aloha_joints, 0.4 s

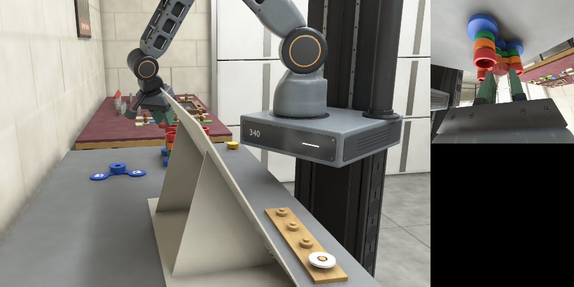R joints 47 35 113 -37 50 -38, 259 -340 143, -47 -18 -87, 34 -94 1, 27. Torso joints 594. Base. Camera 924 614 360, -65 -72 -25, -74 68 -1
[0.818, 0.614, 1.970, -0.648, 0.880, -0.662, 0.28, 0.594, 0.000, 0.000, 0.000]

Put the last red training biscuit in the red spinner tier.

[0.827, 0.590, 2.034, -0.570, 0.901, -0.553, 0.26, 0.594, 0.000, 0.000, 0.000]
